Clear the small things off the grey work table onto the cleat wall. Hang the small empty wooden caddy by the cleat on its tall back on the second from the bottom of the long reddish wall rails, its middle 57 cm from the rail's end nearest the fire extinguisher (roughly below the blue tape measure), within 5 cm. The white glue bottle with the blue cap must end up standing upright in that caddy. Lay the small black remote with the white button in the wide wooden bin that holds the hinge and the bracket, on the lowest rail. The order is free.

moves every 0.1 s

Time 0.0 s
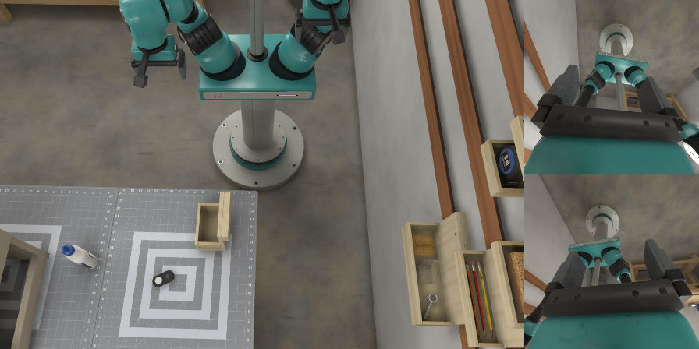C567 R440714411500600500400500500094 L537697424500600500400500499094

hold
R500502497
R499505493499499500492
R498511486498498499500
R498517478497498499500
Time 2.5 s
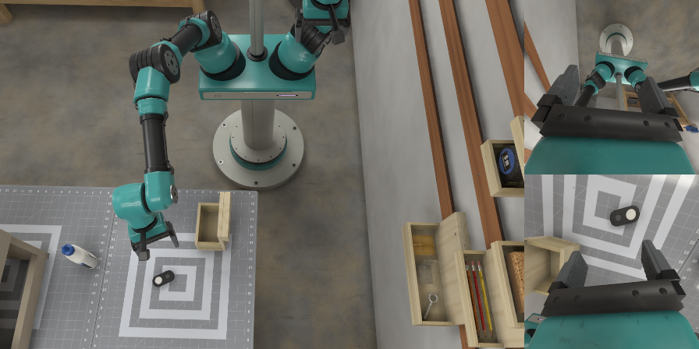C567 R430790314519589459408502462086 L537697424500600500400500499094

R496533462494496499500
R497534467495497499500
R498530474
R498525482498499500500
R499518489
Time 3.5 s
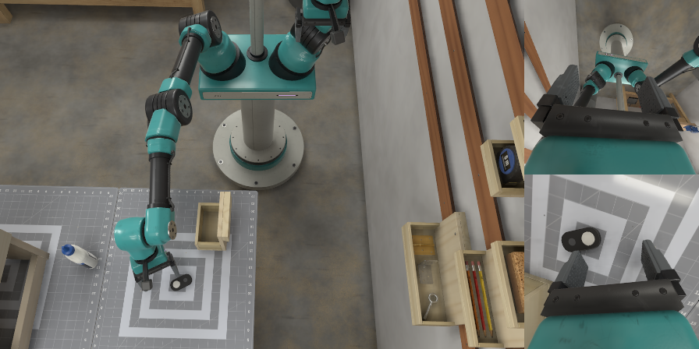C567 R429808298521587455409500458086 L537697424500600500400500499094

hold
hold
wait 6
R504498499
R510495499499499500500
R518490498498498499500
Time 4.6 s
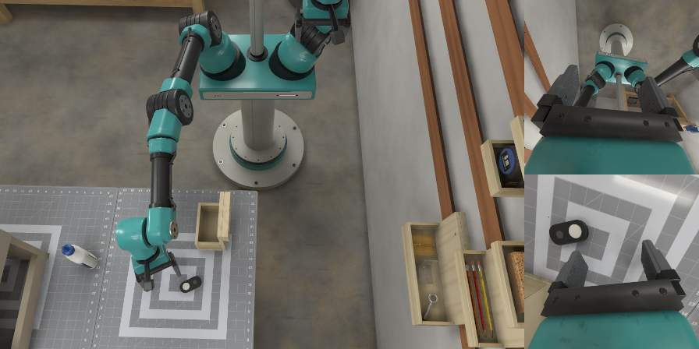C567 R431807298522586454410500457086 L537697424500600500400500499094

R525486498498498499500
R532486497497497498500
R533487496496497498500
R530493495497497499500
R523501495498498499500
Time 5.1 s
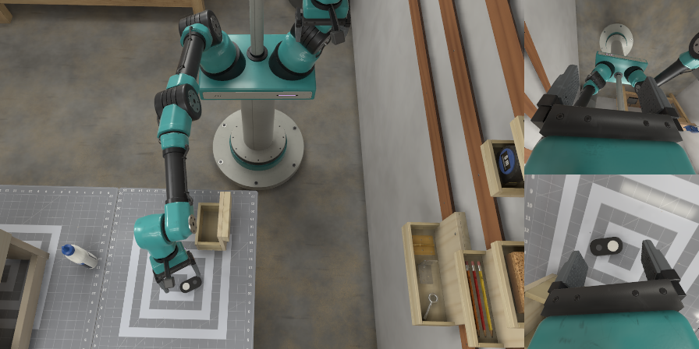C567 R447800296526583451412500452086 L537697424500600500400500499094

R514509495
R507512495499499499500
R503513495
R500509497
hold
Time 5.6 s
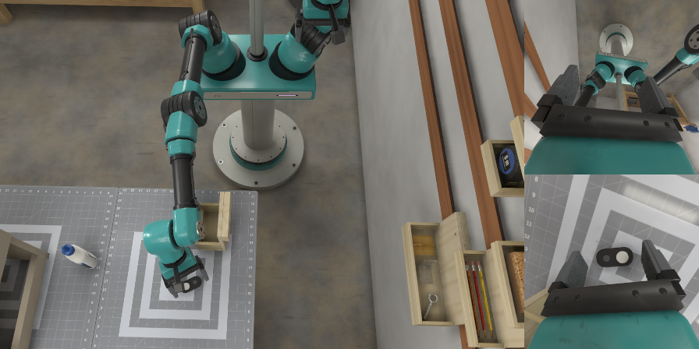C567 R451806294528582450413500451086 L537697424500600500400500499094

hold
hold
hold
R501502500
R501504499
R501504499
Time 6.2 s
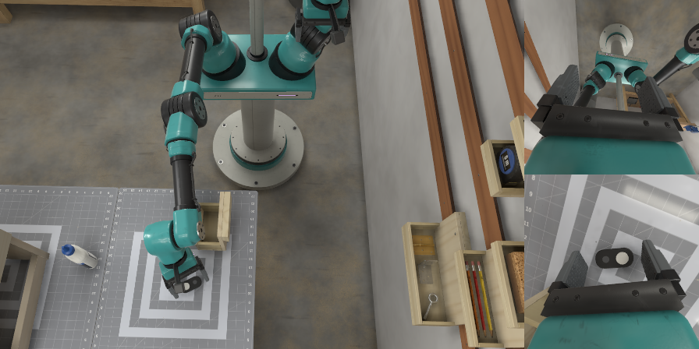C567 R451807294528582450413500451086 L537697424500600500400500499094

R501504500
R501504500
R500505500
R500506500
R500505500
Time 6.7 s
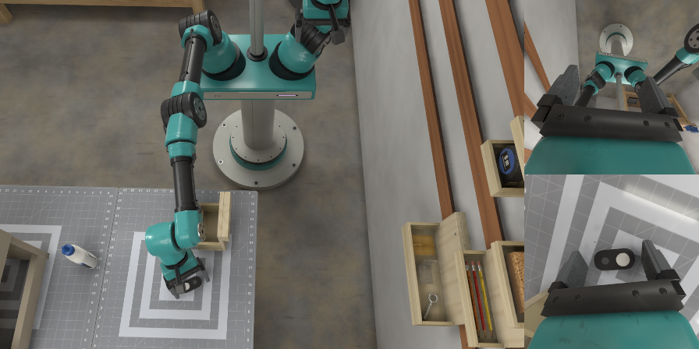C567 R451810294528582450413500451086 L537697424500600500400500499094

R500505500
R500506500
R500506500
R500500500
hold
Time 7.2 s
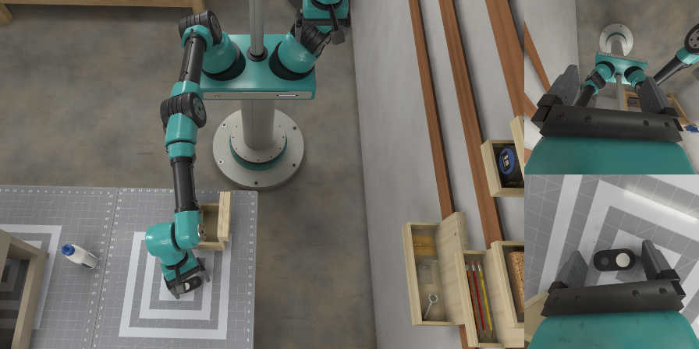C567 R451810294528582450413500451086 L537697424500600500400500499094

hold
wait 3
R500499500
R500499500500500500460
R500499500500500500460
R500500500500500500460
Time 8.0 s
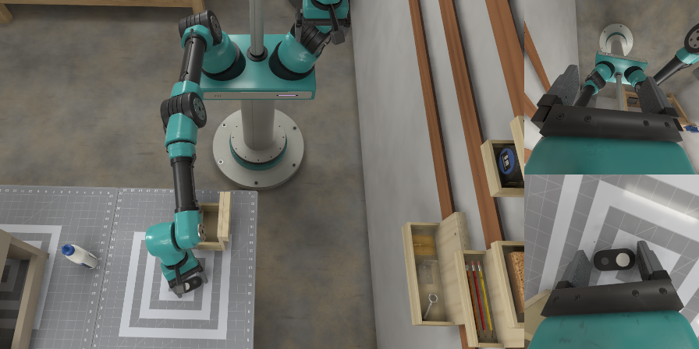C567 R451810294528582450413500451068 L537697424500600500400500499094

R500500500500500500460
R500500500500500500460
R500500500500500500490
R500499500500500500490
R500494501500500500490
R500487502
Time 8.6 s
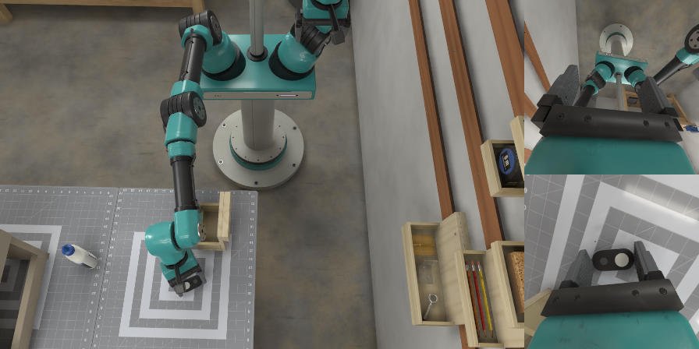C567 R451808294528582450413500451065 L537697424500600500400500499094

R500479506
R500475509
R500482507
hold
R500501500
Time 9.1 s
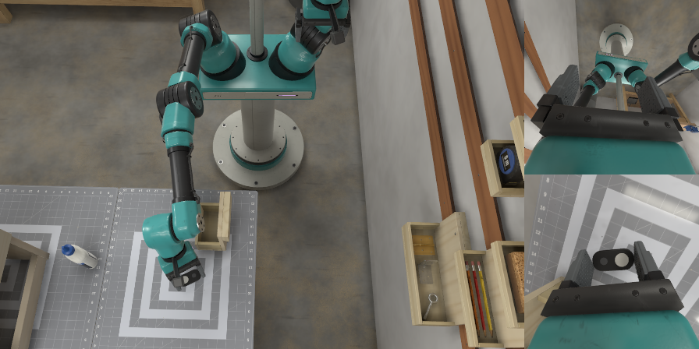C567 R451801297528582450413500451065 L537697424500600500400500499094

hold
R499499501
R496496503
R492493506
R485487512
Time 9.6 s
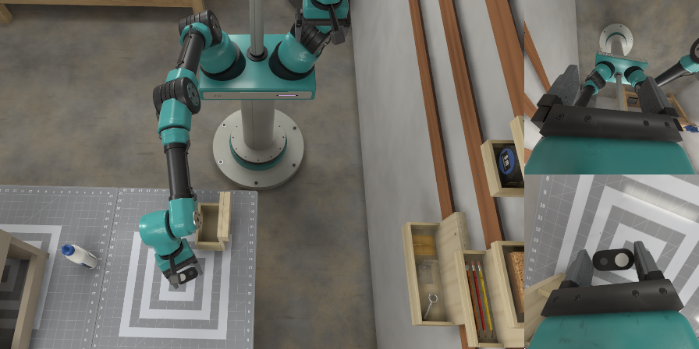C567 R449798299528582450413500451065 L537697424500600500400500499094

R479483519
R473482527
R471486534500499500500
R470491540
R471499543
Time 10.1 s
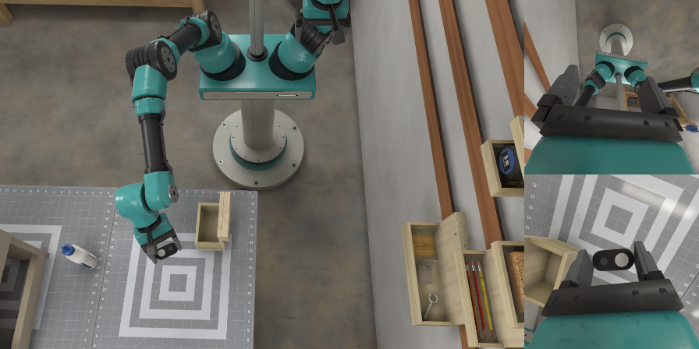C567 R434792317528582450413500451065 L537697424500600500400500499094

R475507545
R476511548 L499500500
R479513549 L496503498500501500500
R481513550 L492507495499502500460
R485515546500501500500 L485513491498504501500
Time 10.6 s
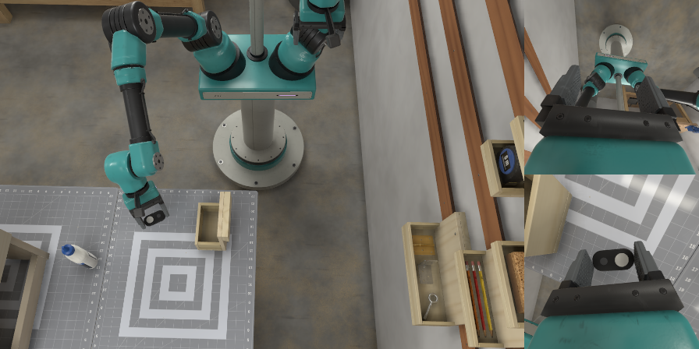C567 R423797341528582450413500451065 L536698423500600500400500500089

R488517542 L477518488498506501500
R491519533 L470524483497508502500
R494520523501500500500 L465528481496509502500
R497519513 L462530480496510502500
R499514505 L461530480496510503500
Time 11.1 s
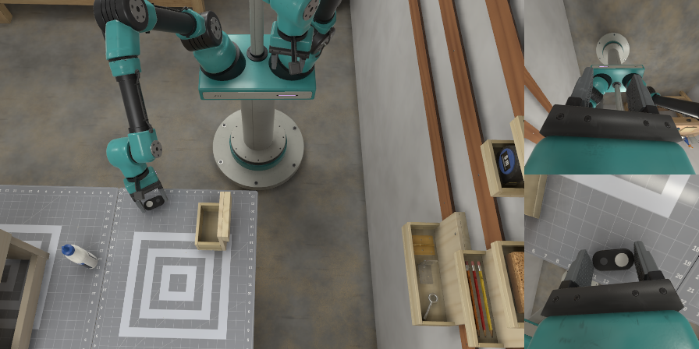C567 R418808357528582450413500452065 L517714413496600494402497517054

R500509502 L461531479496510503500
R500505500500500501518 L461531479496510503500
L462530480496510503500
L461531479496511502500
L461531479496510502500
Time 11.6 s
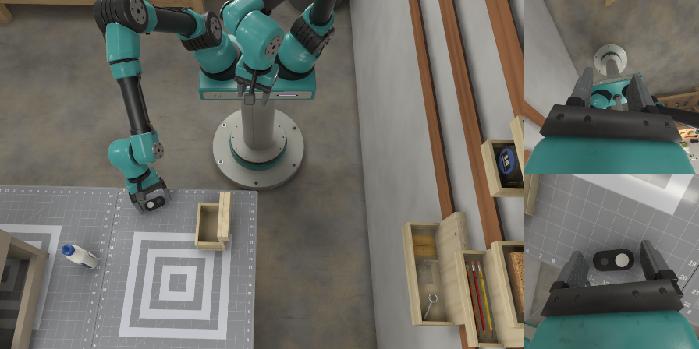C567 R418810357527582450413499451083 L495731401490599489407495537054

R500499500 L462531479496510503500
R500494500 L461531479496510503500
R499489500 L461531480496510503500
R497480499500501499500 L460531480496511503500
R494472499500502499500 L461530479496510503500
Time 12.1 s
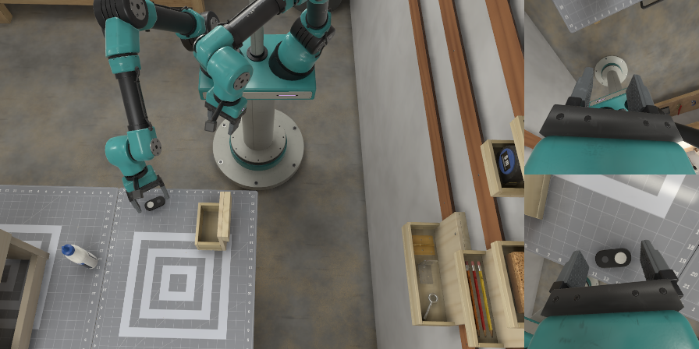C567 R418805357527582449412500452083 L476746391483597485415493553054

R488463499501504500500 L460531479495510503500
R483458498501506500500 L461531480495510503500
R477457498501507500500 L461530480496510503500
R472457497501509500500 L461531480496510503500
R470456497501510500500 L461530479496510503500
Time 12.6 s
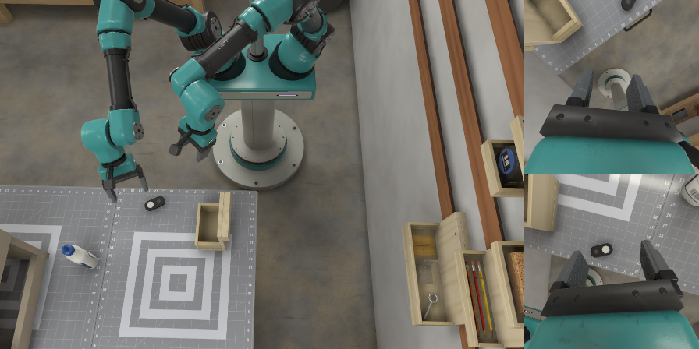C567 R405780356520583448406501465083 L453765379474595482429494570054

R471457498501510501500 L461530479496510502500
R470457498501510501500 L460532479496511502500
R471459498500509500500 L460531480496511503500
R475464498500508500500 L460531479496510503500
R480471499501507500500 L461531480496510503500
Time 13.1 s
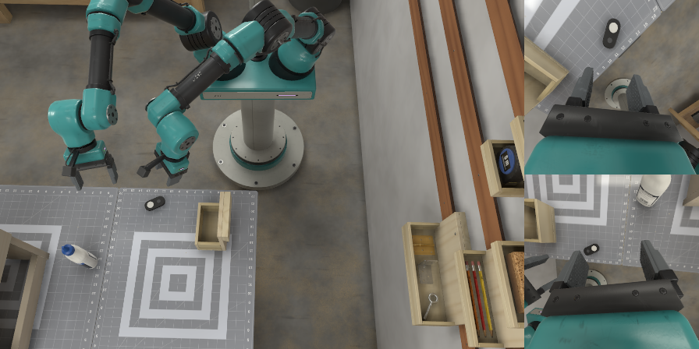C567 R390758355511583446402501481083 L431782367467592481444497583054

R486481499501505500500 L463531481496509503500
R491489500500503500500 L466531483496508503500
R496495500 L473532486497507502500
L480531489497506501500
L487529493498504501500
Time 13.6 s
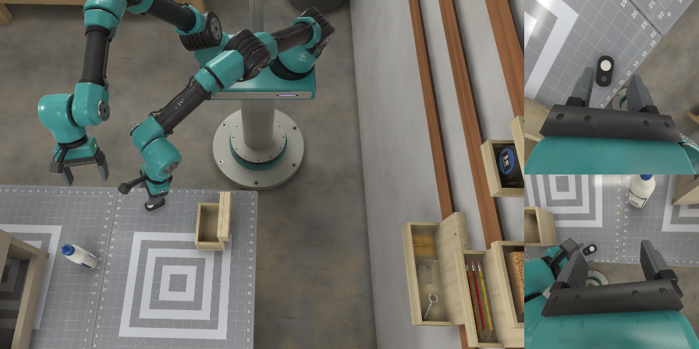C567 R387754355509584446401501485083 L416800360461590481456500590054

L494523497
L499516499
L500510500
L500505500
hold
